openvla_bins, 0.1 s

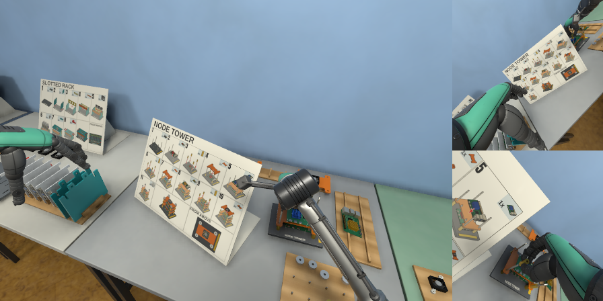R 160 146 595, 11 75 65, 27 -65 71, 3, tips 15 38 124, 24 57 125, 6 56 125, -10 42 59, -22 41 54. L -338 57 423, 0 80 59, -55 50 -67, 96, tips 15 12 123, 21 -106 124, 4 -106 125, -13 -107 122, -28 -104 102. Base. Head 5 34. Camera 610, 0 -80 -59

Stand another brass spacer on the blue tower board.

128 129 130 128 128 128 0 128 128 128 128 128 128 128 128 128 128 128 128 128 128 128 128 128 128 128 128 128 255 128 128 128 128 128 128 128 128 128 128 128 128 128 128 128 128 128 128 128 128
